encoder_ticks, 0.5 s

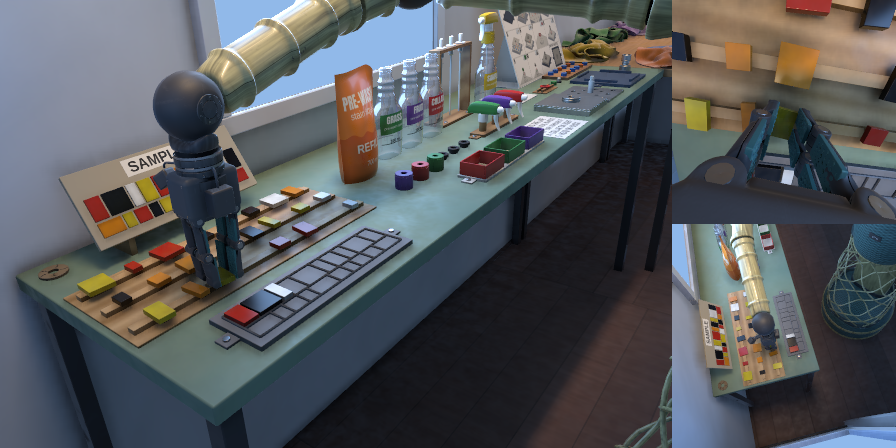R joints 99 30 68 86 100 74 -82, 838 -98 33, 0 0 -100, -70 -71 0, 25. Torso joints 579. Camera 607 585 414, 8 -90 -43, -100 -5 -7
3180,2385,2827,3029,3182,2890,1116,25,579

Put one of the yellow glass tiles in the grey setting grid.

3208,2407,2829,3103,3183,2898,1135,21,579
